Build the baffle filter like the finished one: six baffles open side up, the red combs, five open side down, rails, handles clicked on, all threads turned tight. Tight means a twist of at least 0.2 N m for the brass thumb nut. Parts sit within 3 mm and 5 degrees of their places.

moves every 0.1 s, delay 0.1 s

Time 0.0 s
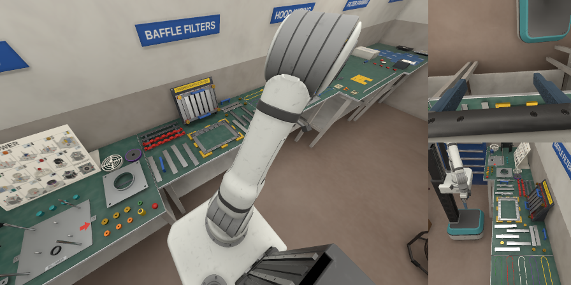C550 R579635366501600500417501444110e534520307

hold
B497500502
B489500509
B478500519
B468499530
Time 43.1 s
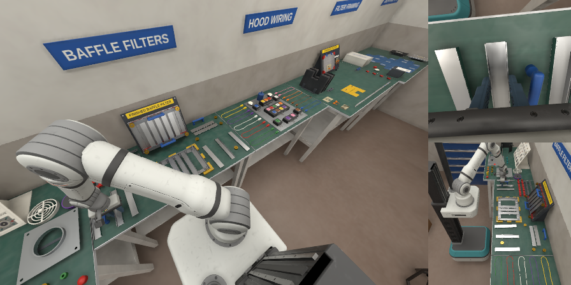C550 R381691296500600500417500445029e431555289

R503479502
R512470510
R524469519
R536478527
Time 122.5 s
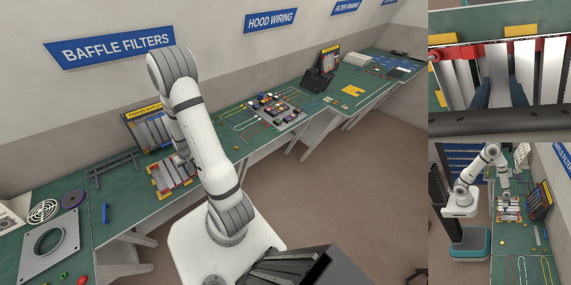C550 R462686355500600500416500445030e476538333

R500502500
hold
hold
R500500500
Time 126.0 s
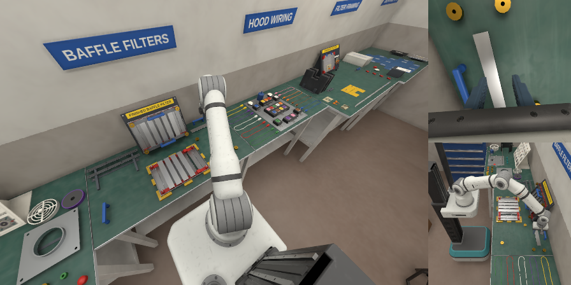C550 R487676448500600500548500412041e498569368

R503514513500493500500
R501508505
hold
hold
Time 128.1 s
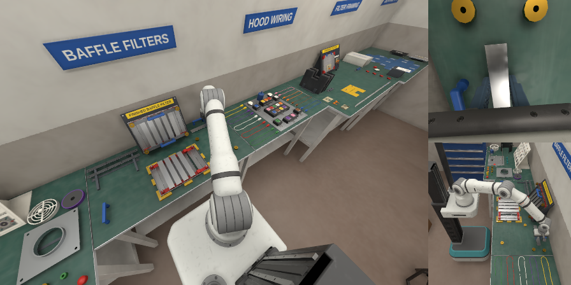C550 R487691453500600500555500417030e498585374

R500500500
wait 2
R500491500
R500480500
R501464499
R502453497
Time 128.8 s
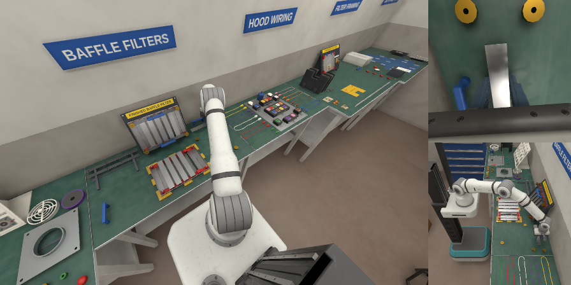C550 R487687453500600500555500417030e499583373

R508451489
R514457479500501500500
R519474465500503500500
R520489456500506500500
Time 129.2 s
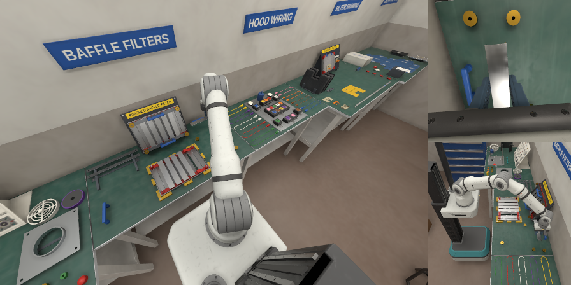C550 R490669448500600500555500417030e501567367

R513498453499511500500
R502499456499516499500
R494500461500518499500
R490500466500518500500
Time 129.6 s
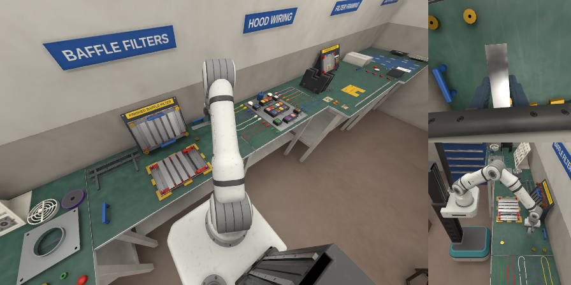C550 R495666430500600500542500409030e503551356

R489499468499519500500
R489499469499519500500
R488499469500519500500
R489500468500519500500
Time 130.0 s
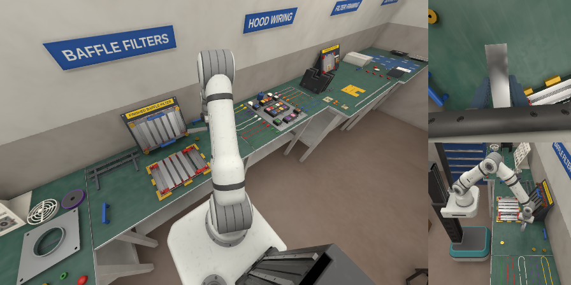C550 R491666416500600500515500401030e501543349

R489499468500519500500
R489499468500518501500
R489499468499518501500
R489500468499519500500
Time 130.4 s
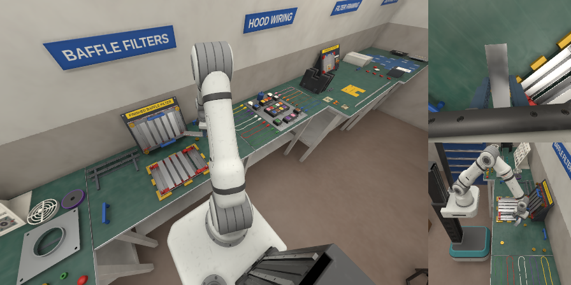C550 R486666402500600501488501401030e498537342

R489500469500519500500
R489499469500519500500
R489499469500519500500
R489499469499518500500
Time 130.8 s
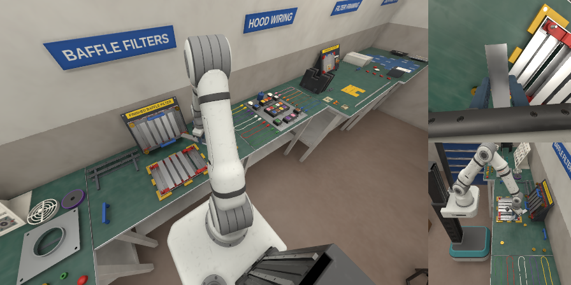C550 R481666389500600501461501408030e496533335

R489500468499518500500
R489500468500519500500
R489500468500519501500
R489502469500519501500
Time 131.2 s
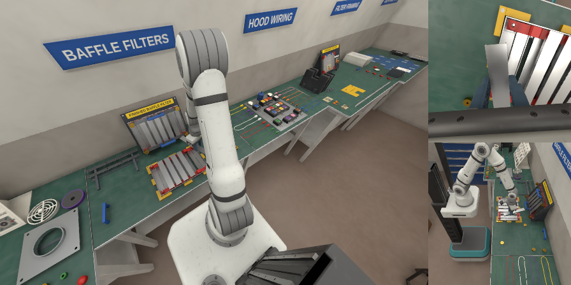C550 R477666377500600501440501420030e493529329

R489512470500518500500
R490522473500516500500
R494525482500511500500
R498521492
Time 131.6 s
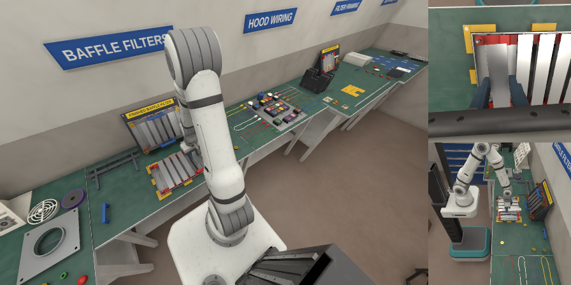C550 R471671363500600502419501441030e489529326

R500512498
hold
hold
R500499500
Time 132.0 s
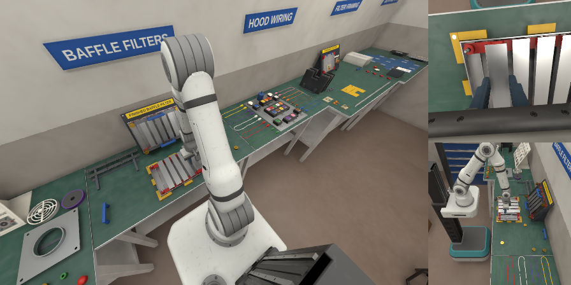C550 R471677361500600501417500444030e486532330

R500501500
R500508500
R500515500
R500518500
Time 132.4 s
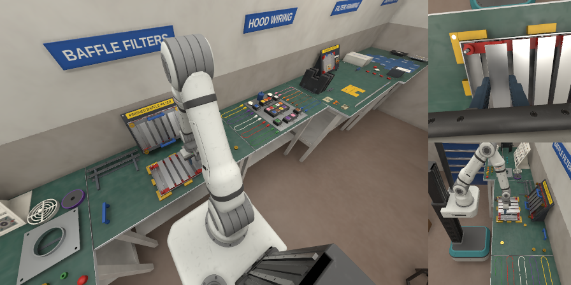C550 R471678361500600501417501444030e485533331

R500517500
R500514500
R500511500
R500506500
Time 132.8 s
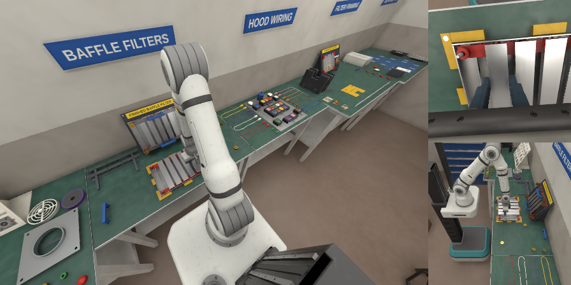C550 R471685361500600501417500444030e483538337

R500502500
hold
hold
R500500500
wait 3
R500500500500500500510
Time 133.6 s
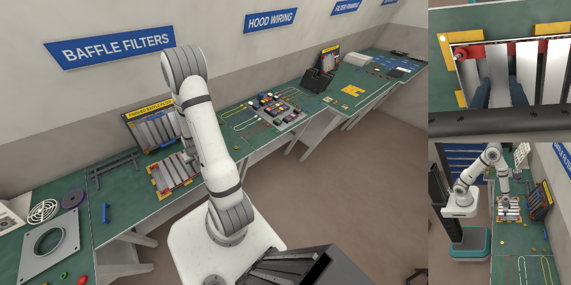C550 R471687361499600501417500444030e482539338

R500500500500500500503
R500497500
R499488499
R494479500500502500500
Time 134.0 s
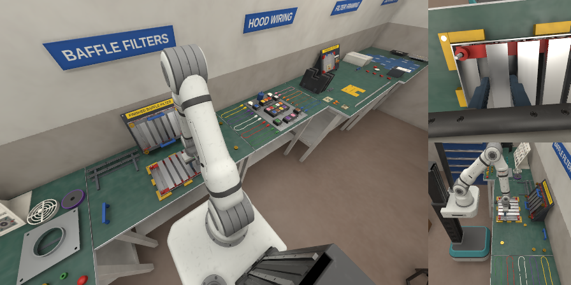C550 R471686361500600501417500444033e482538338

R483471500500507500500
R468472500499512500500
R456483500499516500500
R450496500500519500500
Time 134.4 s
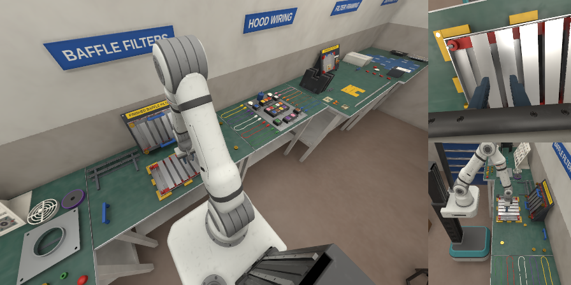C550 R461675361500600501411500455033e482532329

R448501500500519500500
R448501500500519501500
R449501500500520501500
R448501501499520501500
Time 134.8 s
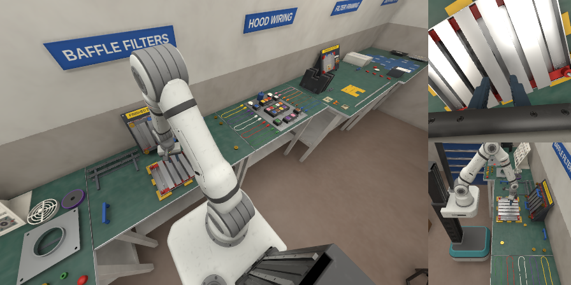C550 R439675361500600501402500482033e471535326

R448501500499519500500
R448500500500519500500
R448500500500519501500
R448501500500519501500
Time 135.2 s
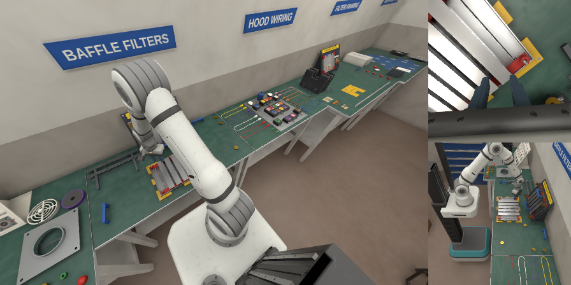C550 R417675362500600501401500510033e460541325

R448501500500520500500
R448501500500520500500
R448501500500519501500
R449501500500519501500
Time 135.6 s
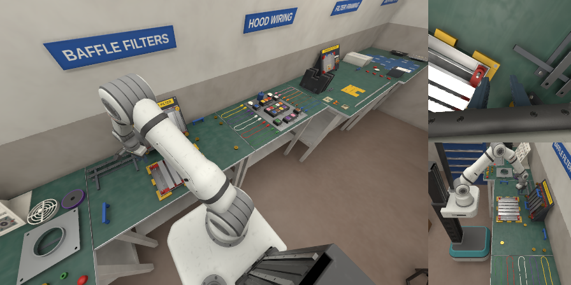C550 R395676362500600500407500538033e449550324

R449500500500519500500
R448500500500519500500
R448501500500519501500
R448501500500519501500
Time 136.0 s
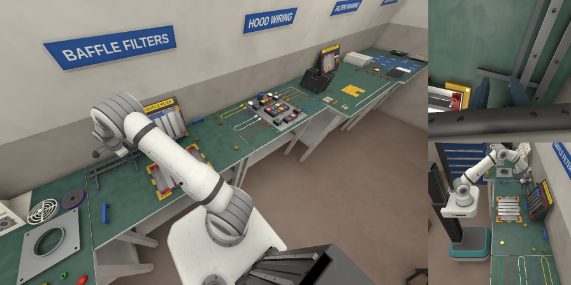C550 R373676362500600500422500562033e439561323

R449501501500519500500
R454501500500517500500
R465501500500513501500
R478499500500508501500
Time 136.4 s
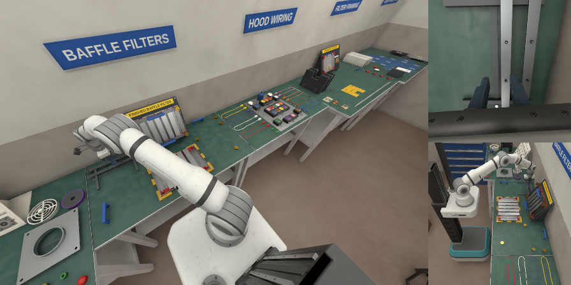C550 R353676362501600500441501580033e429578323

hold
hold
R500500501
hold
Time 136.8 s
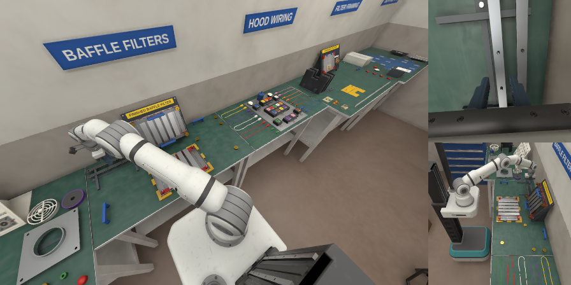C550 R349676362500600500444500583033e426584323

R500500500
R500501500
R500506500
R501515500
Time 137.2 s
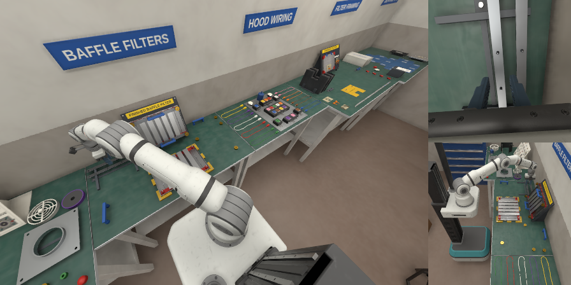C550 R349676362500600500444500583033e426585323

R501524500500501500500
R501527501
R501522501
R501513500
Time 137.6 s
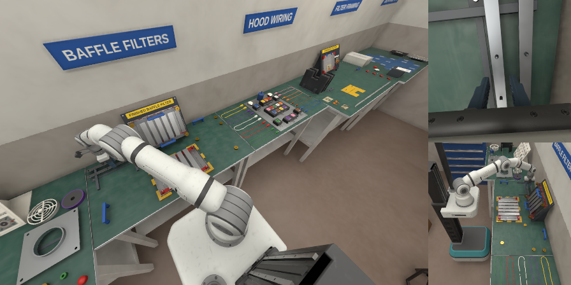C550 R349686362500600500445500584033e425590324

R500505499
hold
hold
R501499500500500500467
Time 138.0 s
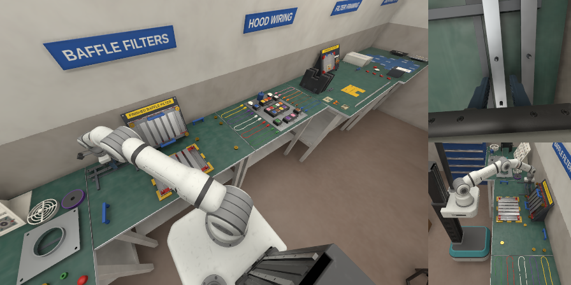C550 R349689362500600500445500584033e425592324

hold
hold
R500500500
hold
